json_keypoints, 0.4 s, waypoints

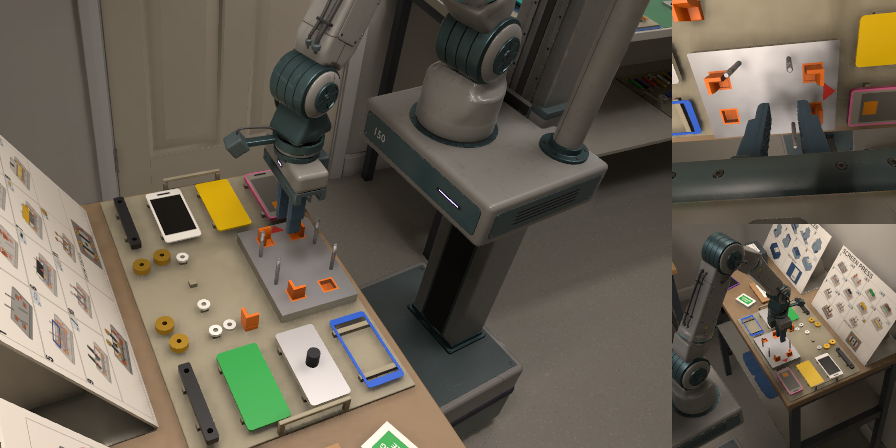R 463 90 103, 1 0 -100, -11 -99 0, 25. Base. Camera 878 689 746, -49 -57 -66, -83 54 14
{"arm": {"points": [461.9, 89.9, 223.5, 464.9, 112.4, 103.5, 460.1, 68.0, 103.4]}, "base": [0.0, 0.0, 0.000]}

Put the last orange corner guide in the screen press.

{"arm": {"points": [555.1, 167.4, 200.9, 558.5, 192.5, 81.0, 553.5, 143.1, 80.8]}, "base": [-0.1, 0.0, 0.000]}
